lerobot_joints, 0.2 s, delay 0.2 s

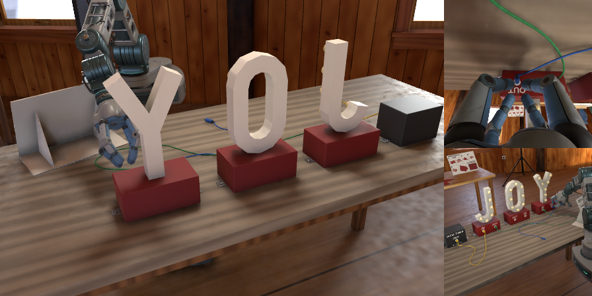R joints 119 -14 30 102 -21 9 -65, -44 -704 83, 19 -65 -74, 82 -30 48, 26, tips 0 -23 156, 22 0 156, 0 22 156, -22 0 156. Torso joints 536. Base. Camera 58 -1667 599, 14 87 -47, 98 -17 -3
{"j1.pos": 118.8, "j2.pos": -14.1, "j3.pos": 30.0, "j4.pos": 101.8, "j5.pos": -20.9, "j6.pos": 9.4, "j7.pos": -65.4, "grip.pos": 16, "thumb_x.pos": 0.0, "thumb_y.pos": -22.9, "thumb_z.pos": 156.5, "index_x.pos": 21.9, "index_y.pos": 0.0, "index_z.pos": 156.3, "middle_x.pos": 0.0, "middle_y.pos": 22.0, "middle_z.pos": 156.1, "ring_x.pos": -22.1, "ring_y.pos": 0.0, "ring_z.pos": 156.1, "t1.pos": 536.3, "forward.pos": 0.0, "left.pos": 0.0, "turn_left.pos": 0.0}

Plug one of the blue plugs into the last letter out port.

{"j1.pos": 117.1, "j2.pos": -13.6, "j3.pos": 35.4, "j4.pos": 101.9, "j5.pos": -19.1, "j6.pos": 1.2, "j7.pos": -64.7, "grip.pos": 14, "thumb_x.pos": 0.0, "thumb_y.pos": -22.8, "thumb_z.pos": 157.2, "index_x.pos": 23.2, "index_y.pos": 0.0, "index_z.pos": 157.9, "middle_x.pos": 0.0, "middle_y.pos": 23.3, "middle_z.pos": 157.6, "ring_x.pos": -22.8, "ring_y.pos": 0.0, "ring_z.pos": 157.6, "t1.pos": 536.3, "forward.pos": 0.0, "left.pos": 0.0, "turn_left.pos": 0.0}
